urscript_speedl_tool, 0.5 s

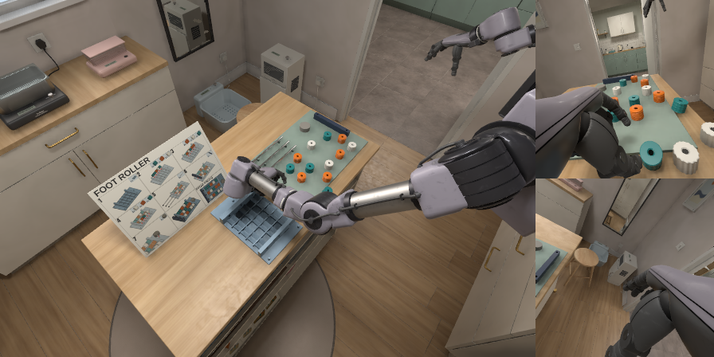R 658 637 986, 0 100 0, -50 0 86, 96, tips 15 -12 123, 26 105 124, 5 106 125, -16 106 122, -40 102 103. L 46 918 615, 50 87 0, -39 22 -89, 29, tips 16 -15 124, 23 -75 126, 5 -44 74, -11 -40 66, -27 -38 59. Base. Camera 1837, 0 81 58, 100 0 0

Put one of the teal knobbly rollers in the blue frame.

speedl(in_tool([0.000, 0.000, 0.000, 0.00, 0.00, 0.00]), a=5) # right
rq_move(0) # right
set_thumb([0.000, 0.000, 0.000]) # right
set_index([0.000, 0.000, 0.000]) # right
set_middle([0.000, 0.000, 0.000]) # right
set_ring([0.000, 0.000, 0.000]) # right
set_little([0.000, 0.000, 0.000]) # right
speedl(in_tool([0.016, 0.022, 0.076, 0.01, -0.01, 0.01]), a=5) # left
rq_move(167) # left
set_thumb([-0.003, 0.024, 0.002]) # left
set_index([0.002, -0.030, 0.002]) # left
set_middle([0.000, 0.000, 0.006]) # left
set_ring([0.000, 0.000, 0.005]) # left
set_little([0.000, 0.000, 0.002]) # left
set_base([0.000, 0.000, 0.000])
